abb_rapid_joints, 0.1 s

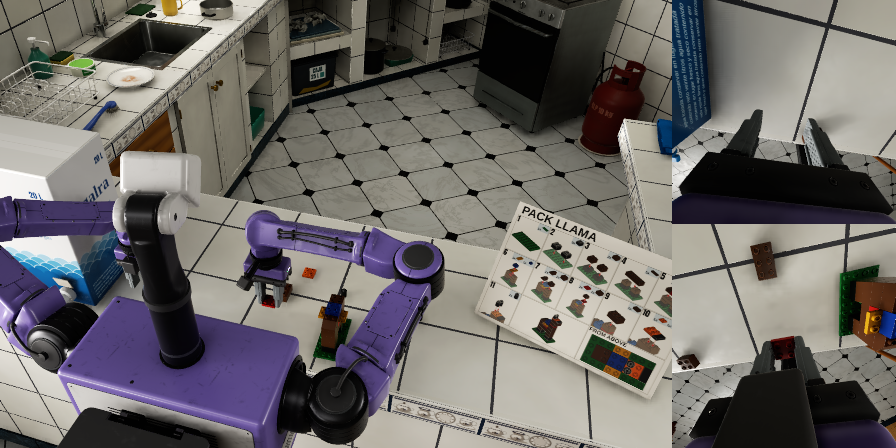R joints 103 22 83 108 -48 -101 116, 405 2 109, 1 0 -100, 0 -100 0, 31. L joints 162 61 9 127 85 77 19, 396 321 73, 0 0 -100, 0 -100 0, 58. Torso joints 782. Base. Camera -413 -363 1084, 74 19 -65, 26 -96 2
T_ROB_R: MoveAbsJ [103.4,22.0,82.5,108.1,-48.2,-100.8,115.8], vmax, fine, tool0;
T_ROB_R: g_MoveTo 30.9;
T_ROB_L: MoveAbsJ [162.2,61.2,8.5,127.0,85.0,76.6,18.7], vmax, fine, tool0;
T_ROB_L: g_MoveTo 58.4;
Set_torso [781.6];
Set_base [0.0,0.0,0.0];

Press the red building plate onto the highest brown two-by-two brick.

T_ROB_R: MoveAbsJ [105.8,33.6,83.4,111.1,-43.3,-105.9,109.5], vmax, fine, tool0;
T_ROB_R: g_MoveTo 20.9;
T_ROB_L: MoveAbsJ [162.2,61.1,8.6,127.0,85.0,76.7,18.8], vmax, fine, tool0;
